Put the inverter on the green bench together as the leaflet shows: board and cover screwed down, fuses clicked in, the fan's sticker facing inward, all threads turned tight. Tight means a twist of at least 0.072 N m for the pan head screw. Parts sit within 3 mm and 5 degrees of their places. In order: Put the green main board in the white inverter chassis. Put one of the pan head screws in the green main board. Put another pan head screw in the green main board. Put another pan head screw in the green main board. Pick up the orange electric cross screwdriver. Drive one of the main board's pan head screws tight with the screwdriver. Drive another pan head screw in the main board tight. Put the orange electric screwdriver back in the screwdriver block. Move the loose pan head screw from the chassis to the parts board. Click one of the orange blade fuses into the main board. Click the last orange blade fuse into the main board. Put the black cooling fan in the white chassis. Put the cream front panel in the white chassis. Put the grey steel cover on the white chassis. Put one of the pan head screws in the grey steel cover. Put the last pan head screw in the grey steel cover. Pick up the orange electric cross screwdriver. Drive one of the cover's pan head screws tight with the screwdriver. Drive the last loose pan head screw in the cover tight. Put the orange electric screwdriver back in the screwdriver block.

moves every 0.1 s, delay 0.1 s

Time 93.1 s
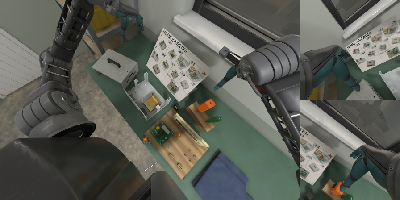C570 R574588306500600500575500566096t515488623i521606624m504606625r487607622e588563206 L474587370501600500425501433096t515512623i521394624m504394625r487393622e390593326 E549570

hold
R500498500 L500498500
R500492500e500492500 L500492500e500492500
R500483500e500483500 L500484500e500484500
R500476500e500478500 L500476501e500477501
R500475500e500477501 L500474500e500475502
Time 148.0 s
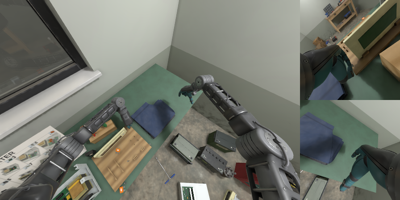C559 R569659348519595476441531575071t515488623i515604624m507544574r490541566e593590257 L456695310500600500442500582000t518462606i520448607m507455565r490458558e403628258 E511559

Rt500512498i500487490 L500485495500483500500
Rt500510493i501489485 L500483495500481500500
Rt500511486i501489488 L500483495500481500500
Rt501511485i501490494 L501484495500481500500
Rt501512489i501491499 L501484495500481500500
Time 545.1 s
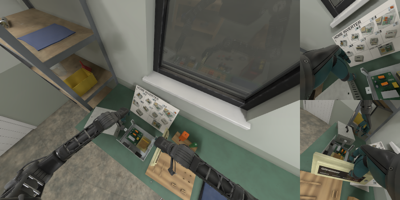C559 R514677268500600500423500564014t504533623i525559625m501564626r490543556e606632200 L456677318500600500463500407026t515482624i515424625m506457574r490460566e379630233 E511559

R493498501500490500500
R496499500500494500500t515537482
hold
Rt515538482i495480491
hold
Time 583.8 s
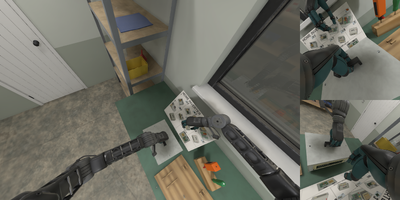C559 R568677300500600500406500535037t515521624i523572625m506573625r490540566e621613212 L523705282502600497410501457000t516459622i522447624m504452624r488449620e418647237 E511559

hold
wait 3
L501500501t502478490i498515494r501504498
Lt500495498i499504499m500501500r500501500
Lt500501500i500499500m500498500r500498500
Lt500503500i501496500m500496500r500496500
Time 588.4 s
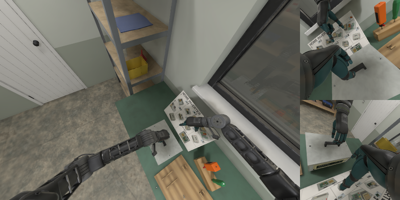C559 R568677299500600500406500534063t515493624i515598625m506544574r490540566e621613211 L522692282502600497410501457028t515475624i521432625m504432625r488431621e417646239 E511559

R472509473500493500500t500511496i500488489 L462494513500505500500
R466510467500491500500t500512490i500487483 L455492516500505500500
R464510466500490500500t501512484i501490485 L452491518500505501500
R464510466500490500500t501510486i501491492 L451491518500506501500
R465511466500490500500t501512491i501490498 L452492518500506500500
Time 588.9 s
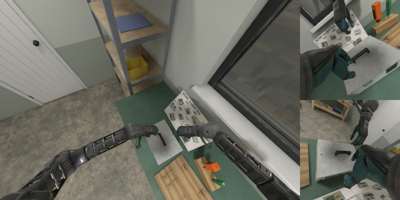C559 R552682284500600500402500520032t516514612i516577608m506544574r490540566e621615207 L501688290501600498407500465028t515475624i521432625m504432625r488431621e399638243 E511559

R464511466500489501500t501510497i501495500 L451492517500506500500
R464511466499489501500t500505499i500496500 L452492517500506500500
R464510466499490500500t500501500i500498500 L452491518501506501500
R465510465500490500500 L452492518501505501500
R465510465500490500500t500502500 L452492517500505500500
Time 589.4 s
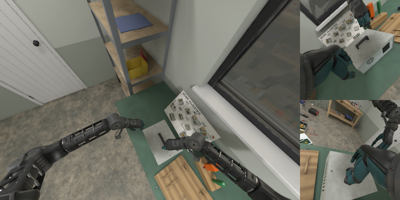C559 R533688265500600500400500501018t517523606i517569608m506544574r490540566e617621205 L475683300501600499403500475028t515475624i521432625m504432625r488431621e380623245 E511559

R465511466500490500500t500501499i500497499m500500499 L451492517500506500500
R464510467500490500500t501500500i500499500m500499500 L454492517500506501500
R464511466500490500500t500502500i500498500m500500499 L463493514500504501500
R465511465500490500500t500501501i500501501m500500501 L474496510500503500500
R465510465500490500500i500501500 L487498504
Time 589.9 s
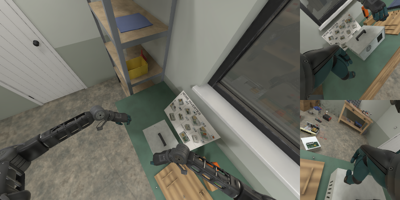C559 R514694247500600500402500482015t517525606i517567608m506543574r490540566e610629205 L452679308500600500401500484028t515475624i521432625m504432625r488431621e369610244 E511559

R467509468499491501500 L496500501
R473508474499492501500
R481506481500494500500
R490503490
R497501497
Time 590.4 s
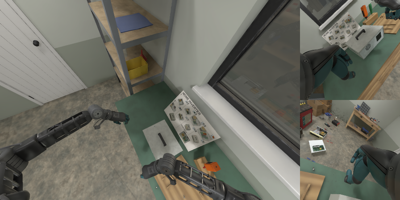C559 R499698233500600499405500468016t517525607i517568608m506543575r490540566e601636205 L450679309500600500401500485028t515475624i521432625m504432625r488431621e368608243 E511559

hold
hold
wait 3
L499501499
hold
L500500500
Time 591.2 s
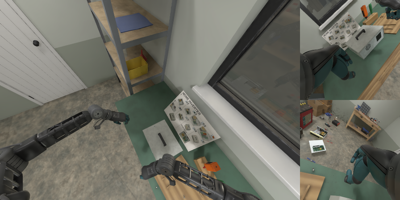C559 R499698233500600499405500468016t517525607i517568608m506543575r490540566e600636205 L450679308500600500401500485028t515475624i521432625m504432625r488431621e368608243 E511559

hold
hold
B500500496
B499501488
B498502477
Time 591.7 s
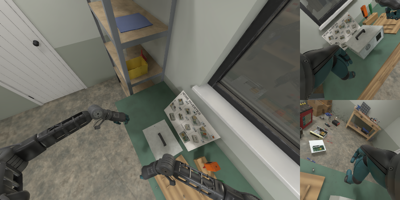C559 R499698233500600499405500469016t517525607i517568608m506543575r490540566e600636205 L450679309500600500401500485028t515475624i521432625m504432625r488431621e368608244 E511559

B497504466
B496505456
B494505447
B494506439
B493507432
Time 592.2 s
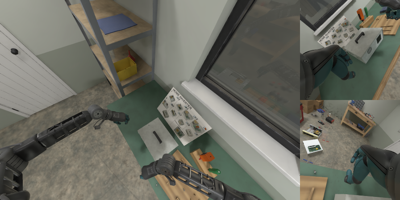C559 R500697234500600499405500470016t517525607i517568608m506543575r490540566e601635205 L452678311500600500401500487028t515475624i521432625m504432625r488431621e369607247 E511559

B492506426
B491506422
B491506420
B490506420
B489505420
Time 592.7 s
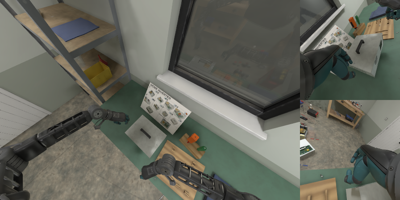C559 R502699235500600499404500472016t517525607i517568608m506543575r490540566e602637204 L455679312500600500401500488028t515475624i521432625m504432625r488431621e371609249 E511559

B489504422
B490503426
B491502432
B492502439
B493502446
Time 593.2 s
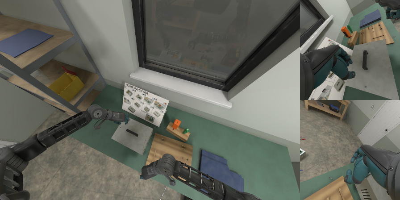C559 R497696233500600499404500472016t517525607i517568608m506543575r490540566e597634202 L450676311500600500401500488028t515475624i521432625m504432625r488431621e366606248 E511559

B495501455
B496500465
B497500476
B498500488
hold
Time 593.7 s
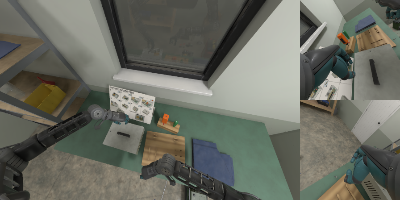C559 R500699234500600499405500468016t517525607i517568608m506543575r490540566e601637207 L450679309500600500401500484028t515475624i521432625m504432625r488431621e369608244 E511559

hold
R501511500500502500500t500501499 B500500500
R501524499500504500500t500503499i500497499m500500499
R502538498500505500500t500501500i499500500
R502546499501506500500t500503499i500497499m500500499
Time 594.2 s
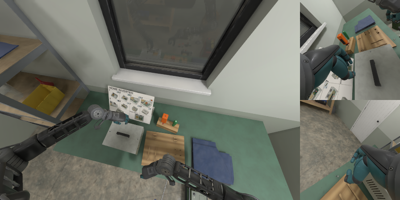C558 R501700234500600499405500469014t517526606i517567607m506543575r490540566e602634207 L450676309500600500401500483028t515475624i521432625m504432625r488431621e369606242 E511559

R503550499501507500500t500499500i500500501
R503548498501507500500t500501500i500498500
R502541499501506500500t500499501i500501501m500500501
R501530499500505500500
R501516500i500501500
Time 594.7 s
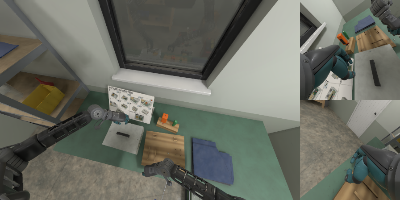C558 R502725234500600500402500481012t517528606i517566608m506543574r490540566e596638203 L450676309500600500401500483028t515475624i521432625m504432625r488431621e369606242 E511559

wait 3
R500500500
hold
hold
R499501500t500502499i500498499
R499503501t501508497i501493497m500500498r500500498
R498505502500499500500t501503499i501497499m500500499r500500501
